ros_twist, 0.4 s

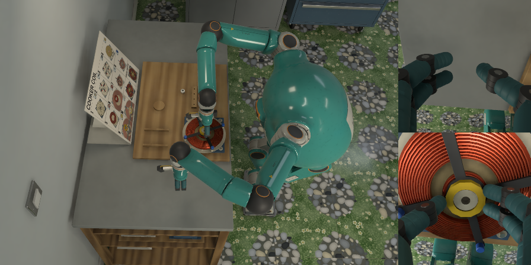R 395 81 65, -1 1 -100, 26 -97 -1, 40, tips 0 -29 146, 12 28 147, -12 29 147. L 472 369 145, -1 0 -100, 12 -99 0, 26, tips 0 22 145, 12 -21 146, -12 -21 146. Base. Camera 410 985 1552, 0 -51 -86, -100 -8 4

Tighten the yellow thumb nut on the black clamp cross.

right_twist: {linear: {x: -0.002, y: -0.002, z: 0.000}, angular: {x: 0.04, y: -0.01, z: 1.61}}
right_gripper: {position: 0.046}
right_thumb: {thumb_x: 0.000, thumb_y: -0.004, thumb_z: 0.001}
right_index: {index_x: 0.000, index_y: 0.006, index_z: 0.001}
right_middle: {middle_x: 0.000, middle_y: 0.006, middle_z: 0.001}
left_twist: {linear: {x: 0.000, y: 0.000, z: 0.000}, angular: {x: 0.00, y: 0.00, z: 0.00}}
left_gripper: {position: 0.025}
left_thumb: {thumb_x: 0.000, thumb_y: 0.000, thumb_z: 0.000}
left_index: {index_x: 0.000, index_y: 0.000, index_z: 0.000}
left_middle: {middle_x: 0.000, middle_y: 0.000, middle_z: 0.000}
cmd_vel: {linear: {x: 0.000, y: 0.000}, angular: {z: 0.000}}
